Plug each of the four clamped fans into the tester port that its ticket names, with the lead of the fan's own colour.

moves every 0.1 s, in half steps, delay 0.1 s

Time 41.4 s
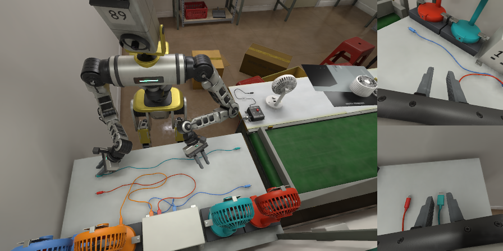C556 R394708321431565470460500592026e394690397 L526700325547561437420500440027e561678398

R495510495e506502503
R491522492500502500500e513502507
R491534492e520502510
R491540492500502500500e515502509
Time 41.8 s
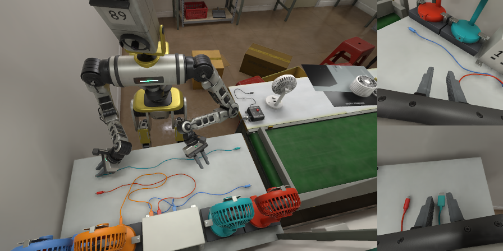C556 R393711320430565470460500592026e396691398 L526700325547561437420500440027e560678398

R493532495500502500500
R497520495500502500500
hold
hold
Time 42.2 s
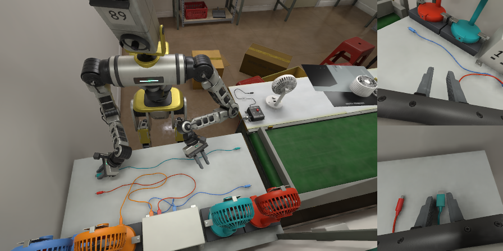C556 R391718319430565471462500593026e398691399 L526700325547561437420500441027e560678398

R500502500500500500474
hold
hold
hold
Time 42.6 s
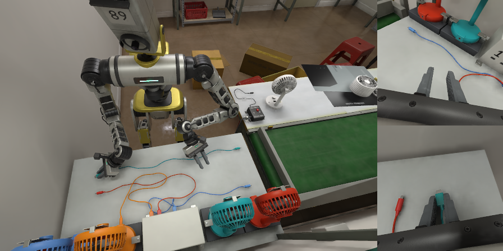C556 R391717319429565471462500593015e398691399 L526700325547561436420500441027e560678398

hold
hold
R504482499500490498500 L511502494502490500500
R513462496500480498500 L525502489502480500500
R542446492500472500500 L542502484500472502500
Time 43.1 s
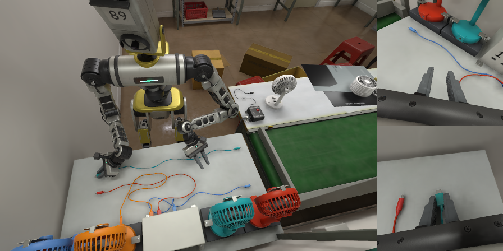C556 R391716319431565470460500592015e397691399 L527700325549562438421500438027e560678397

R574440486500468502500e533504498 L555504480500466502500
R598450480500466502500e552506494 L562506475502464502500
R609464476500464500500e532504472 L562506473502464502500
R611476475500464500500e509500453 L562506475500464502500
